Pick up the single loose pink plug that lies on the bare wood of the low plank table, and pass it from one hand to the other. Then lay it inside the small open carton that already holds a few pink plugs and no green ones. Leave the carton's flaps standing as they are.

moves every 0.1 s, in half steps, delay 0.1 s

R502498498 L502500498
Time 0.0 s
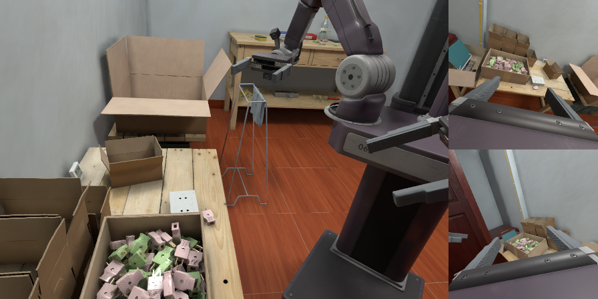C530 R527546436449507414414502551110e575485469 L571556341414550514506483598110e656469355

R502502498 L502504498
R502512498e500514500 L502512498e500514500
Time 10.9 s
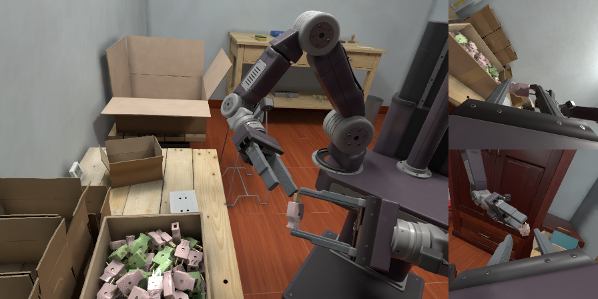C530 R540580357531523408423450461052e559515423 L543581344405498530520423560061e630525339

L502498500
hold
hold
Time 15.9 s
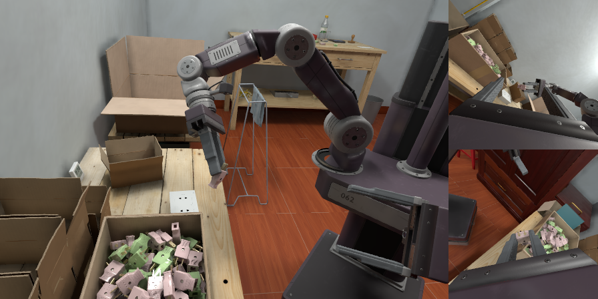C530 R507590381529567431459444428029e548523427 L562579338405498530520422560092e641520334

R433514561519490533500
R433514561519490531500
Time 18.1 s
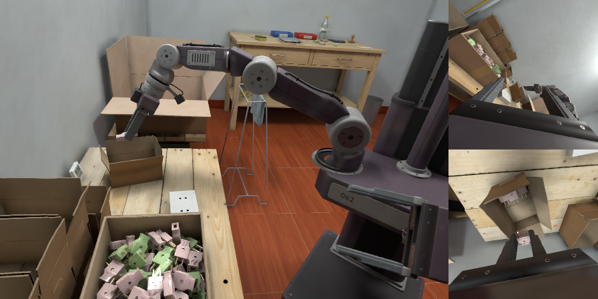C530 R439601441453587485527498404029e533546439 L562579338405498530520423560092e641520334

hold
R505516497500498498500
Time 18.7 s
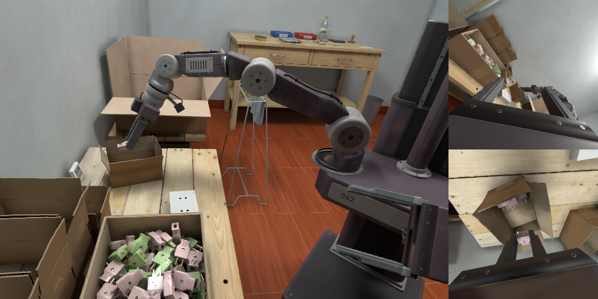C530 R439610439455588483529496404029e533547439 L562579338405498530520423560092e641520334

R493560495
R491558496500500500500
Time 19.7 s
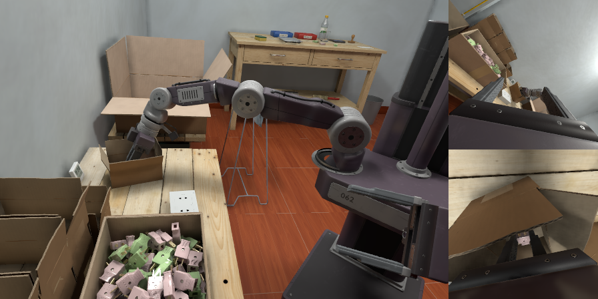C530 R435632438456588483529496404029e528563438 L562579338405498530520423560092e641520334

hold
hold
R502498500
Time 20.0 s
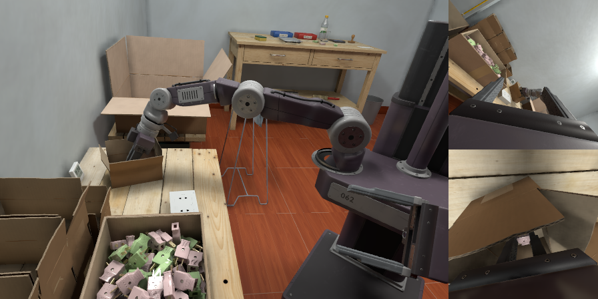C530 R435632438456588483529496404029e528563438 L562579338405498530520423560092e641520334

R502498500500500500511
hold
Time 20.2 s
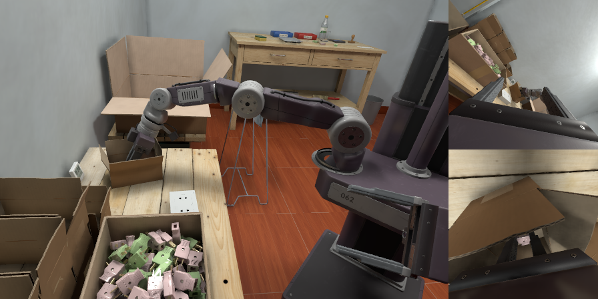C530 R435633438456588483529496404029e528564438 L562579338405498530520423560092e641520334

hold
hold
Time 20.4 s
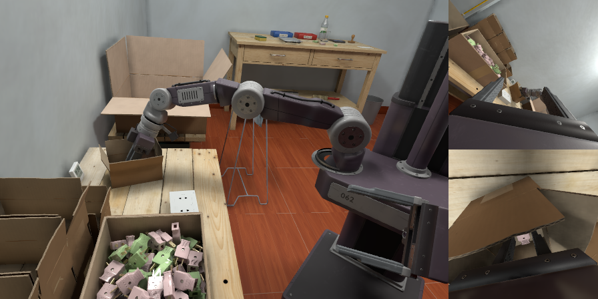C530 R435633438456588483529496404040e528564438 L562579338405498530520423560092e641520334

hold
R504488501
R507476503
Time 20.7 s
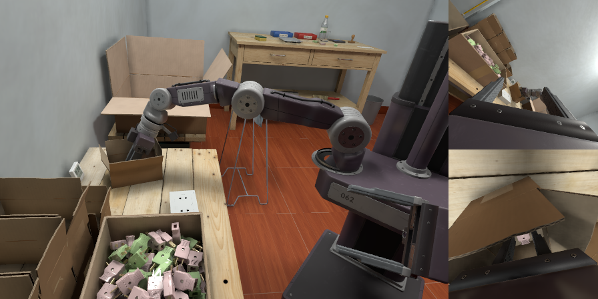C530 R435632438456588483529496404040e528563438 L562579338405498530520423560092e641520334

R511460502
R513448503
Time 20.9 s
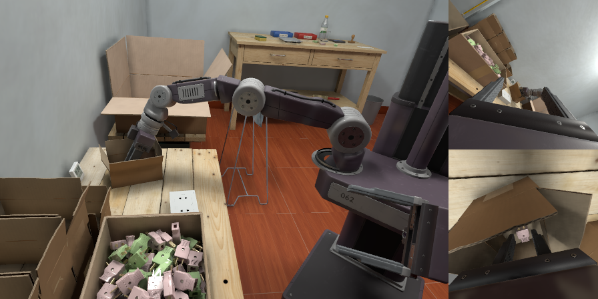C530 R436630438456588483529496404040e528562439 L562579338405498530520423560092e641520334

R517436503
R519428504
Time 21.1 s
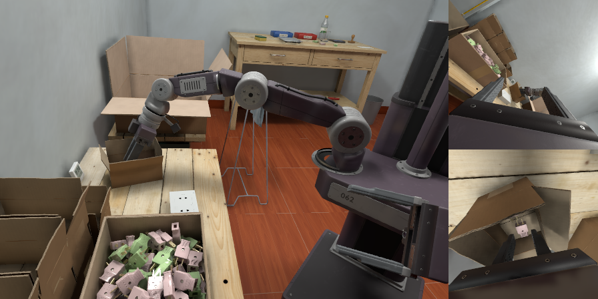C530 R437624438456588483529496404040e529557439 L562579338405498530520423560092e641520334

R520418506
R522412508
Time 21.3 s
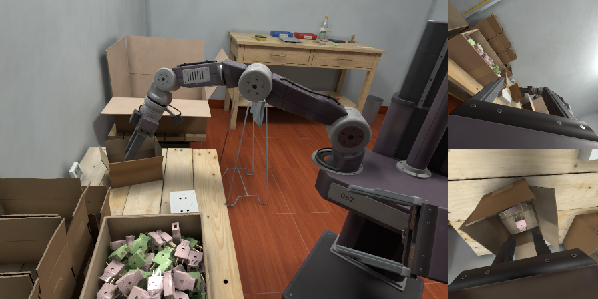C530 R439616439456588483529496404040e531551439 L562579338405498530520423560092e641520334

R524410507
R528412508
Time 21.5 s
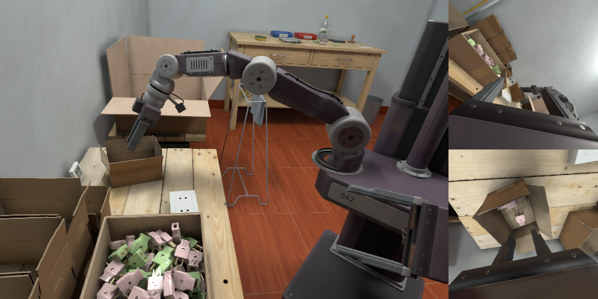C530 R441606440456588483529496404040e533546439 L562579338405498530520423560092e641520334

R528422508
R526436509500498500531
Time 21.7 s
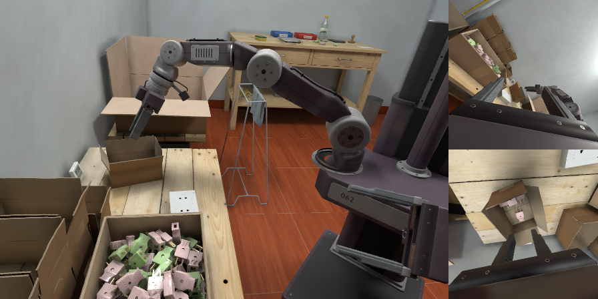C530 R444597440455588483529496404040e536541439 L562579338405498530520423560092e641520334

R520454508
R515468505
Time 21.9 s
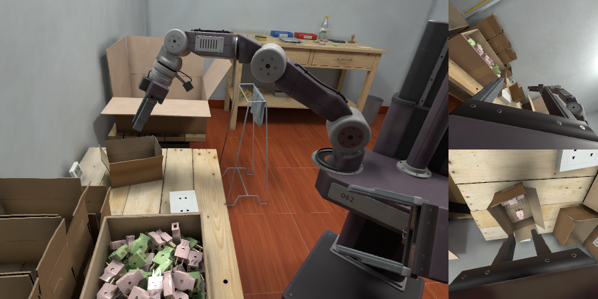C530 R446591441455588483529496405040e538538439 L562579338405498530520423560092e641520334

R509482502
hold
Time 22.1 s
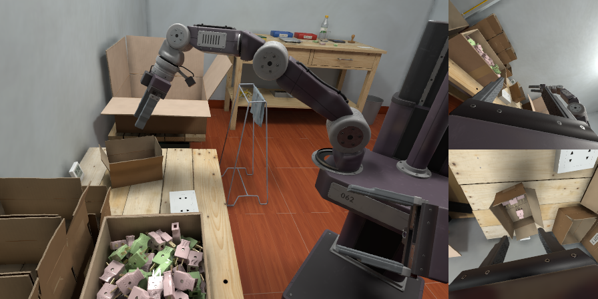C530 R447589442456588483530496405071e539536439 L562579338405498530520423560092e641520334

hold
hold
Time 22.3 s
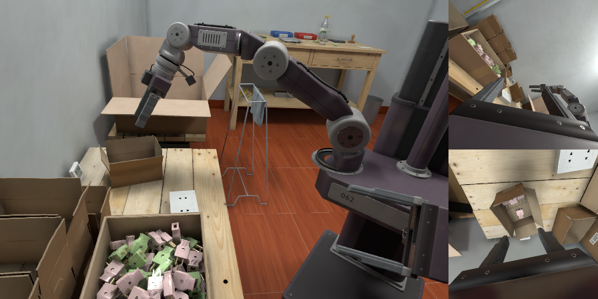C530 R447588442456588483530496405071e539536440 L562579338405498530520423560092e641520334

hold
hold
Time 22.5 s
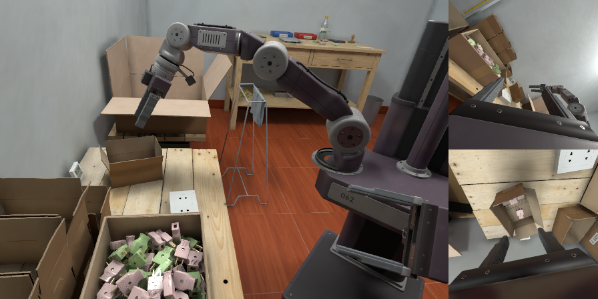C530 R447589442456588483530496405071e539536440 L562579338405498530520423560092e641520334

hold
hold
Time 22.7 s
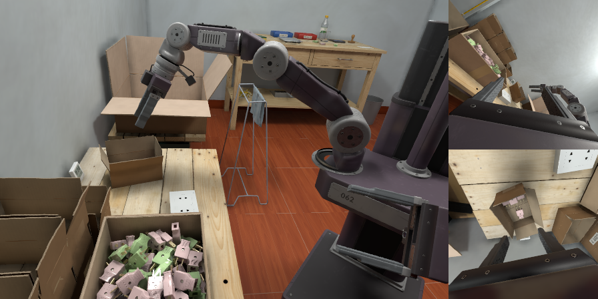C530 R447589442456588483530496405071e539536440 L562579338405498530520423560092e641520334

hold
hold
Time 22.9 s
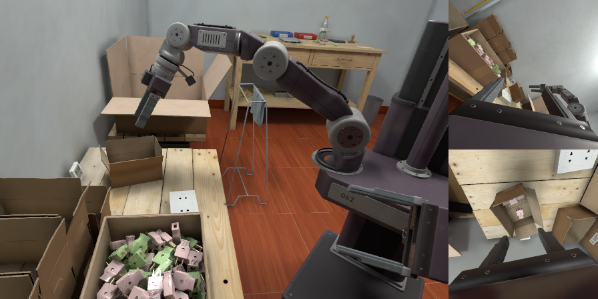C530 R447589442456588483530496405071e539536440 L562579338405498530520423560092e641520334

hold
hold
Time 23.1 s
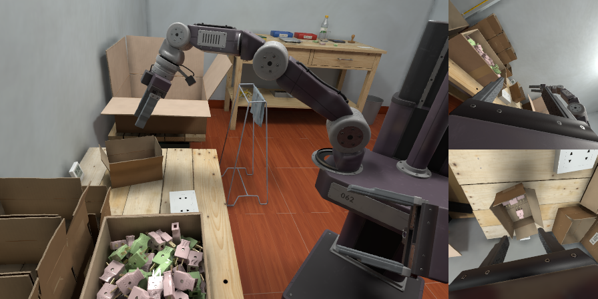C530 R447589442456588483530496405071e539536440 L562579338405498530520423560092e641520334

done
